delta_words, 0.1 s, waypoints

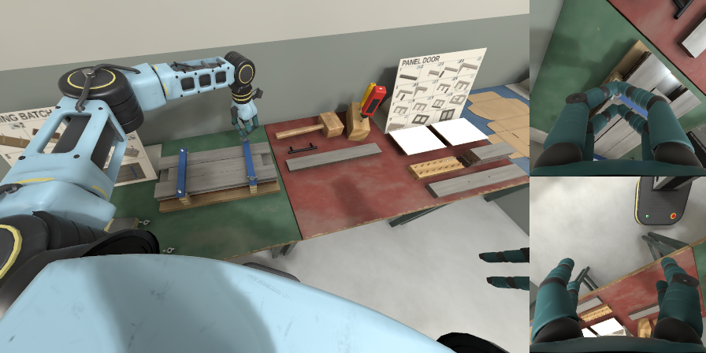R 439 324 6, 0 100 0, -96 0 27, 112, tips 19 -66 131, 19 66 131, -19 66 131, -19 -66 131. L -70 469 490, 0 100 -1, 76 -1 -65, 0, tips 19 5 130, 19 -6 130, -19 -5 130, -19 6 130. Base. Head 16 58. Camera 615, 0 85 53, 100 0 0

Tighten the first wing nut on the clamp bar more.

R right 1 near 1 tipaway 0i500500500r500500500 L left 1 down 4 away 9 ccw 9t500493496i500512493m500512493r500487493 B500500500
